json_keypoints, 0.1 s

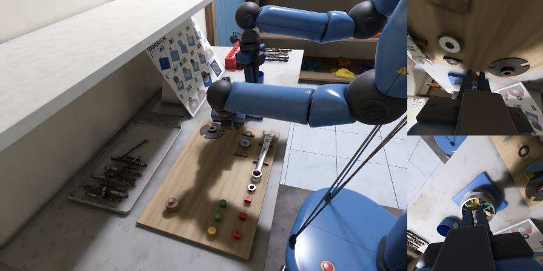R 494 -61 122, -3 -12 -99, 29 95 -12, 13. L 487 98 44, 16 -55 -82, 96 28 0, 17. Base. Camera 164 693 544, 47 -62 -62, -84 -54 -9
{"right": {"points": [497.8, -46.2, 241.4, 488.9, -76.4, 124.4, 498.4, -44.8, 120.2]}, "left": {"points": [467.6, 164.7, 142.5, 504.4, 103.2, 44.4, 469.0, 93.1, 44.4]}, "base": [0.0, 0.0, 0.000]}

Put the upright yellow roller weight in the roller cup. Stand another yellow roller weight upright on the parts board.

{"right": {"points": [499.4, -46.9, 230.6, 490.8, -75.6, 113.4, 499.5, -46.7, 109.6]}, "left": {"points": [467.0, 164.9, 134.8, 501.8, 103.1, 36.6, 470.2, 94.0, 36.6]}, "base": [-0.1, 0.0, 0.000]}
